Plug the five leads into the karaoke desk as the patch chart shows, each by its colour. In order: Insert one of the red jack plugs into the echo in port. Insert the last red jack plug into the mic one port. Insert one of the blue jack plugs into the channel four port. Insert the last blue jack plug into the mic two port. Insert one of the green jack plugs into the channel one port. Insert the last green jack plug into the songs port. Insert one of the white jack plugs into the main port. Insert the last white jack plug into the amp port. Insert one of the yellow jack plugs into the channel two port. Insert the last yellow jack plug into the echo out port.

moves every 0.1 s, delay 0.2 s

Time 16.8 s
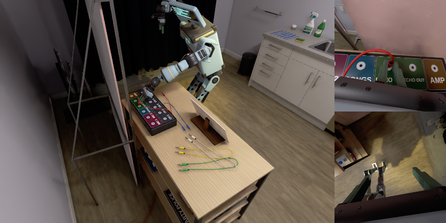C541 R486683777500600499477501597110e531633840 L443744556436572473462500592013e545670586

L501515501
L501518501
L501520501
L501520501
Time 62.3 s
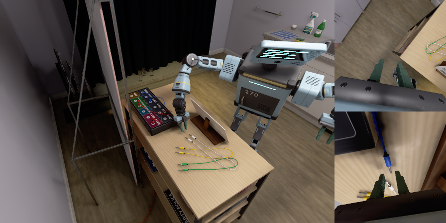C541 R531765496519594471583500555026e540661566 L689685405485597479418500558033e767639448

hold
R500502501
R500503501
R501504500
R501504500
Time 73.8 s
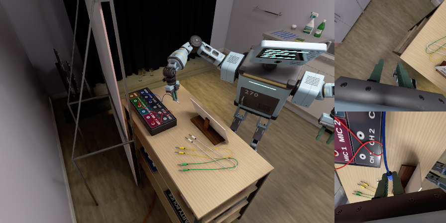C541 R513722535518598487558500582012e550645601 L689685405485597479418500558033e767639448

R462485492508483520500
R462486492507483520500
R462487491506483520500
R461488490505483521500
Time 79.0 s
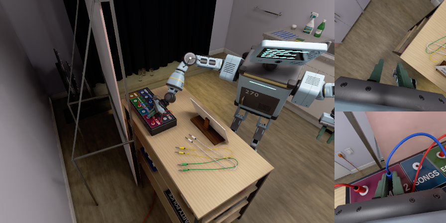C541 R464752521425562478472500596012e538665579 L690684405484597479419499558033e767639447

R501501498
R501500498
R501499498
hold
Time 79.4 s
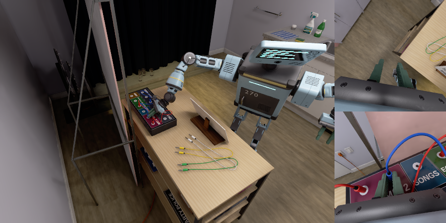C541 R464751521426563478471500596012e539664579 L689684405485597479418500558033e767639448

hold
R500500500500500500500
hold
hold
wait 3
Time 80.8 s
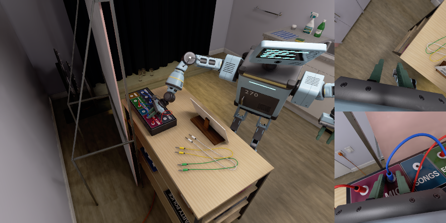C541 R464751521426564477471500596032e539664579 L689684405485597479418500558033e768639448

R504495501
R508489501500499499500
R512479503501500498500
R515472505502500496500
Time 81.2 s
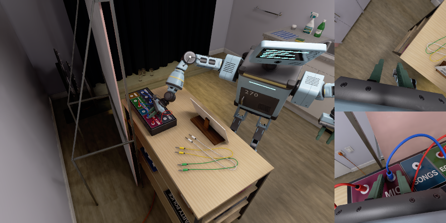C541 R465750521427564477471500596032e539663580 L689684405485597479418500558033e767639448

R514469504503500493500
R511469504503500490500e515462496
R509471504504499488500e514468496
R508477502504498487500e510480500
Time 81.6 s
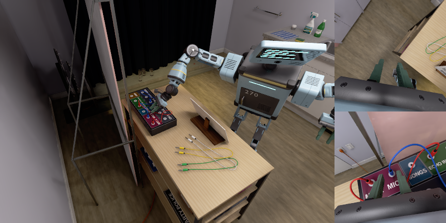C541 R471738522432570479470500595032e542652583 L689684405485597479418500558033e767639448

R507481500504498487500e505492506
R508483500505497487500e500502512
R514478498505495486500e499504515
R521474498506492484500
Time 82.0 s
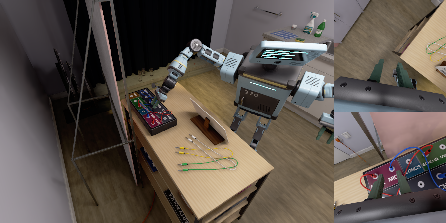C541 R474727523446582481467500595032e547643584 L689684405485597479419500558033e767639447

R529470496506489486500
R536470494505487490500
R541472493503486495500
R543474492501486498500
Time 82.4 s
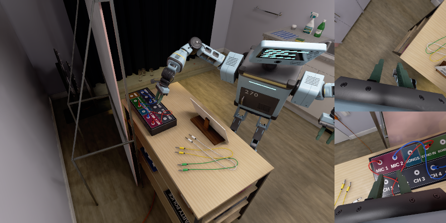C541 R484715522466593483455500589032e547643590 L689684405485597479418500558033e767639448

R545475492501487499500
R546476492500487499500
R546476492500486499500
R546476492501487499500
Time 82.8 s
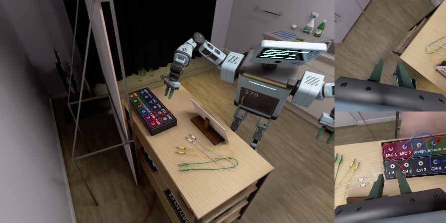C541 R503704518473594479438500579032e552638597 L689684405485597479418500558033e767639448

R546476492502488498500
R546476492504489497500
R543477493504491497500
R537480495504493497500
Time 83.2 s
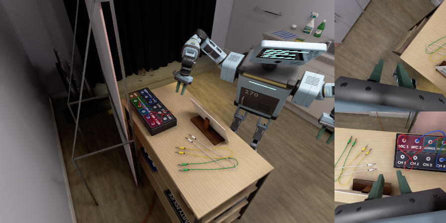C541 R523693515479595476424500565032e557634602 L689684405485597479418500558033e767639448

R528485496503496497500
R518491497
R509496499500499499500
R503498500
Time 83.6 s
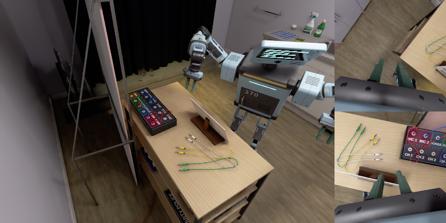C541 R538685512485597479419500558032e561628600 L689684405485597479418500558033e767639448

hold
hold
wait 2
B500500499
B500499492
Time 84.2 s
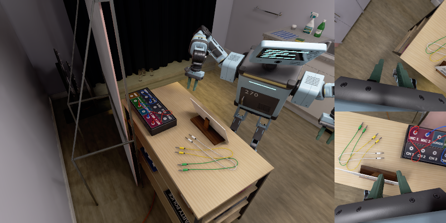C541 R539685512486597479418501558032e562627601 L689684405485597479418500558033e767639448

B500497480
B499495466
B499493455
B499491445
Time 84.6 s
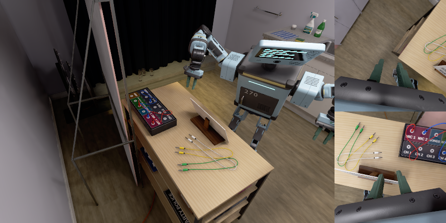C541 R537684518485597479421500561032e562627604 L683685405484597480421499561033e764639445

B498490437
B498490430
B498489426
B498489424
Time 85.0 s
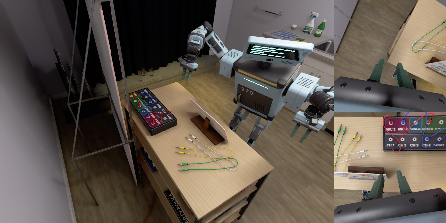C541 R531685546481597482432501574032e570627625 L655685409481597483433500574033e744639436

B498489424
B498489427
B498490432
B498491438
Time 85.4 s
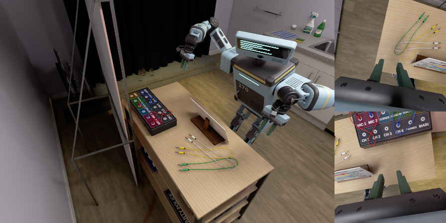C541 R531685584478597487451501587032e586627651 L620684422477597488451500587033e713639428

B498492446
R500500499 B499493457
B500495469
B500497482
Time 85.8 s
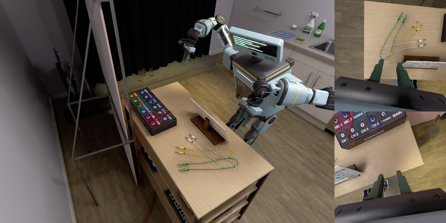C541 R536685613476597491467501594032e604627670 L596684438476597492467500595033e687639427

B500499492
B500499491
B501498481
B503496467
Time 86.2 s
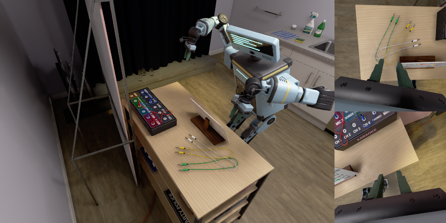C541 R539685620476597492472501596032e611627675 L589684443475597493472500596033e677639427

B504494455
B504492444
B505491436
B505491430
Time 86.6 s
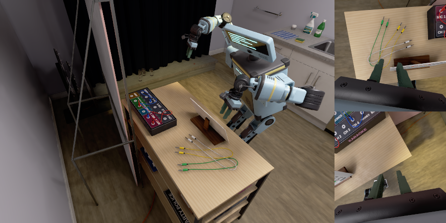C541 R544685636475597495483501598032e620627681 L575685454474597496483499599033e664639429

B505490426
B505489424
B506489424
B505490427
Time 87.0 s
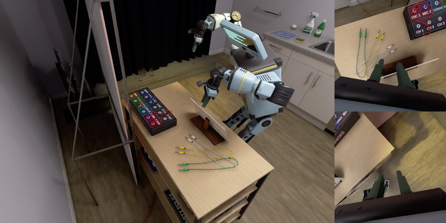C541 R560685665474597500504501600032e643627693 L551685481474597502504500600033e633639437

B505491431
B504492438
B504493447
B503494458
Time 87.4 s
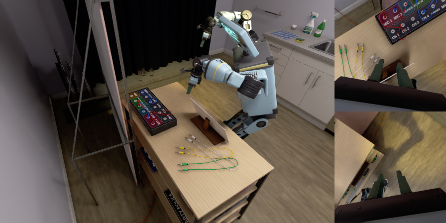C541 R581685691475597506525501597032e669627700 L533684513475597507526500597033e603639452

B502496469
B501498482
B501499493
hold
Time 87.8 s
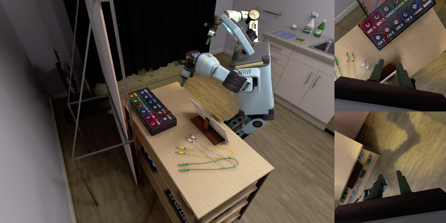C541 R595685703476597509537501593032e685627702 L526684531476597510537500593033e587639465

hold
hold
hold
L500500499500497499500
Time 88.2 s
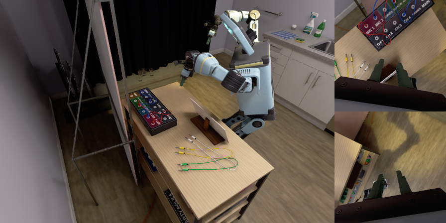C541 R596685703476597509537501593032e687627702 L526685532476597510538500593033e586639466

L500501497499494498500
L501503495498488496500
L502505493498483494500
L503507489499479492500
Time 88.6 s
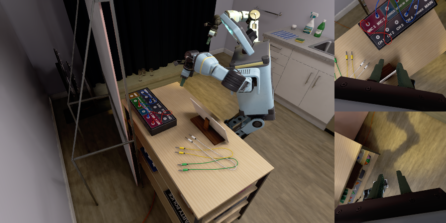C541 R596685703476597509537501593032e687627702 L526685531478597508531500595033e585638466

L503508485499476492500
L503510482500475491500
L503512481501474491500
L504514479501474491500
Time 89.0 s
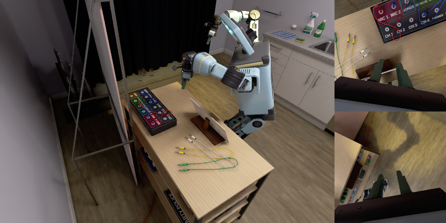C541 R596685703476597509537501593032e687627702 L527688526488599500499500600033e585636469

L504515477502475491500
L504517475503475492500
L504518474504475492500
L503518473505475492500
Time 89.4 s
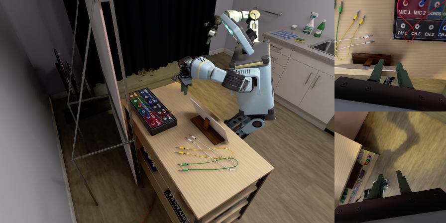C541 R596685703476597509537501593032e687627702 L529694517502600501462500592033e585638466

L503518472505475493500
L503519470506474494500
L503520471506475495500
L502518474506479495500e511539479
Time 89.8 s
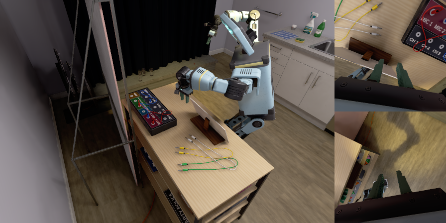C541 R596685703476597509537501593032e687627702 L530702505511599511430500571033e588647459

L502515477505482496500e510537483
L501515479505483497500e513524487
L501515480505483498500e516503492
L502515478505483498500e518486496
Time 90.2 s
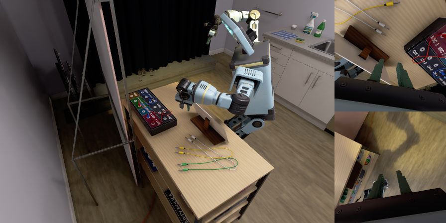C541 R596685703476597509537501593032e687627702 L531710494512596524411500546033e593663449

L502516476505483498500e519483497
L501518471507480499500
L500521468508476499500
L500523465508475500500
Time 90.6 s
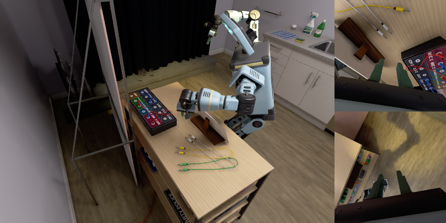C541 R596684703476597509537501593032e687627702 L531716485507593535402500521033e600661447

L501523465509475501500
L501523465509474501500
L500523465508474502500
L499523465507475503500e516508494
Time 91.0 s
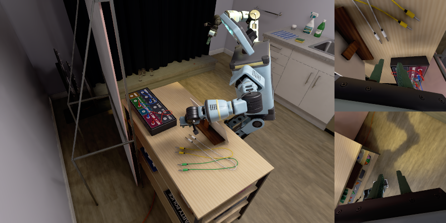C541 R596685703476597509537501593032e687627702 L530726470492587548401500484033e608657445

L499523466508475504500e518516492
L499523467508475505500e519519492
L499524467507475505500e520520493
L499523468506474506500e520522493
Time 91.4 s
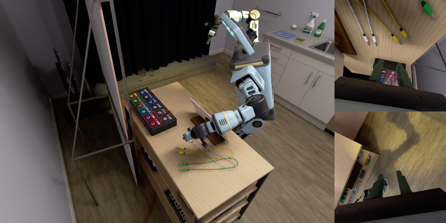C541 R596685703476597509537501593032e687627702 L529736456468580552415500448033e615661443

L499523468505474507500e522521495
L500522470505475507500e521523496
L500522472505475508500e523525497
L499524474504475508500e522530498
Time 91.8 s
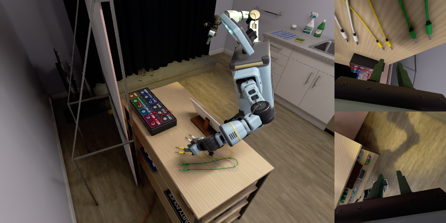C541 R596685703476597509537501593032e687627702 L528746442443571542440500420033e624670440

L499525476502476508500e519532499
L499525481501480507500e515531501
L500523486501485505500e510528502
L500519491501491503500e508523503
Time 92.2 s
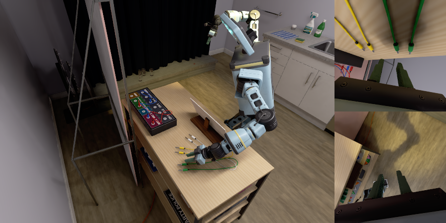C541 R596684703476597509537501593032e687627702 L527756430424561521473500404033e633683439

L500513495500495502500
L500508498
hold
L500500500500500500500
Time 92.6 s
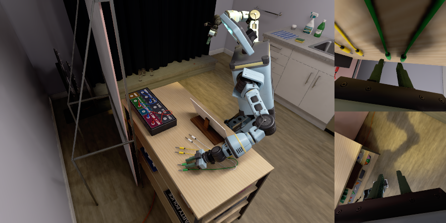C541 R596684703476597509537501593032e687627702 L527763427419557512485500401033e636693440

hold
L500500500
L496500503
L492499506
L491499508
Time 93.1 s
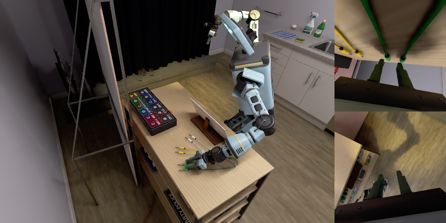C541 R596685703476597509537501593032e687627702 L527763427419557512485500401033e636694440

L491500508e495502499
hold
L498500502
hold
